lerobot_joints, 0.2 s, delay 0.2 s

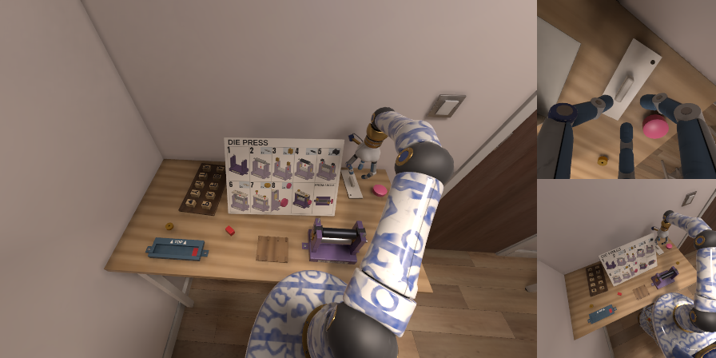R joints 29 58 25 58 -22 68 79, 639 -176 87, -2 1 -100, 9 -100 -1, 40, tips 0 -28 147, 25 14 147, -24 14 147. Torso joints 583. Base. Camera 18 157 744, 65 4 -76, 7 -100 0
{"j1.pos": 28.5, "j2.pos": 58.4, "j3.pos": 24.6, "j4.pos": 58.5, "j5.pos": -22.4, "j6.pos": 68.2, "j7.pos": 79.1, "grip.pos": 28, "thumb_x.pos": 0.0, "thumb_y.pos": -27.8, "thumb_z.pos": 146.9, "index_x.pos": 24.7, "index_y.pos": 14.0, "index_z.pos": 146.7, "middle_x.pos": -23.7, "middle_y.pos": 13.7, "middle_z.pos": 146.8, "t1.pos": 583.4, "forward.pos": 0.0, "left.pos": 0.0, "turn_left.pos": 0.0}

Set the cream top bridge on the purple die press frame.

{"j1.pos": 28.7, "j2.pos": 58.5, "j3.pos": 24.8, "j4.pos": 59.0, "j5.pos": -22.5, "j6.pos": 66.9, "j7.pos": 78.5, "grip.pos": 28, "thumb_x.pos": 0.0, "thumb_y.pos": -28.5, "thumb_z.pos": 146.8, "index_x.pos": 24.6, "index_y.pos": 13.9, "index_z.pos": 146.6, "middle_x.pos": -23.3, "middle_y.pos": 13.2, "middle_z.pos": 146.1, "t1.pos": 583.4, "forward.pos": 0.0, "left.pos": -0.1, "turn_left.pos": 0.0}
